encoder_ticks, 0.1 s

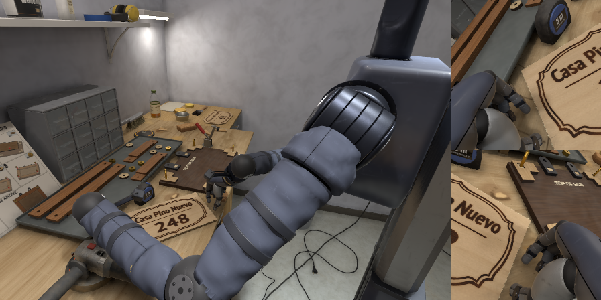R joints 31 5 -72 98 -7 -99 97, 441 55 25, 6 14 -99, 90 -43 0, 17, tips 15 24 124, 15 69 125, 6 43 74, -10 40 66, -21 39 60. L joints 24 41 -20 77 67 -60 -23, 574 335 25, -7 -14 -99, -90 44 0, 17, tips 15 -24 124, 15 -69 126, 6 -44 74, -10 -40 66, -21 -39 59. Torso joints 829. Base. Camera 29 627 586, 48 -75 -45, -83 -55 4
2397,2108,1230,3168,1969,916,3154,17,15,24,124,15,69,125,6,43,74,-10,40,66,-21,39,60,2320,2517,1823,2921,2809,1371,1785,17,15,-24,124,15,-69,126,6,-44,74,-10,-40,66,-21,-39,59,829,0,0,2048

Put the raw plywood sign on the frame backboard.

2396,2107,1220,3150,1968,934,3167,17,14,24,124,15,69,125,6,43,75,-10,40,66,-21,39,60,2313,2509,1820,2910,2806,1385,1775,17,15,-24,124,15,-69,126,6,-43,74,-10,-41,65,-21,-39,60,829,0,0,2048
